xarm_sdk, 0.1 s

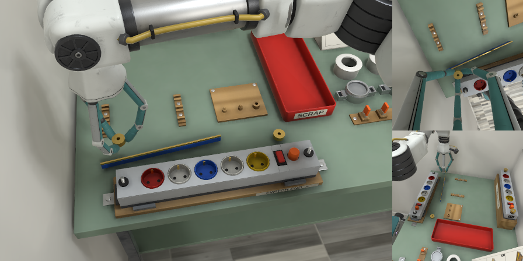R 548 179 85, -1 0 -100, -83 -56 1, 18, tips 0 -14 199, 14 8 199, -13 7 199. Camera 125 138 645, 58 -14 -80, -27 -96 -2
arm.set_servo_cartesian([547.8, 178.9, 84.9, 179.7, 0.1, -55.7])
arm.set_gripper_position(86)
arm.move_thumb(0.0, -14.4, 198.9)
arm.move_index(14.2, 8.1, 199.4)
arm.move_middle(-13.0, 7.3, 199.1)

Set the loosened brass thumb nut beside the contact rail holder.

arm.set_servo_cartesian([590.5, 175.5, 42.9, 180.0, -0.1, -85.7])
arm.set_gripper_position(11)
arm.move_thumb(0.0, -1.4, 194.9)
arm.move_index(-3.8, -2.9, 192.4)
arm.move_middle(4.0, -2.7, 193.1)
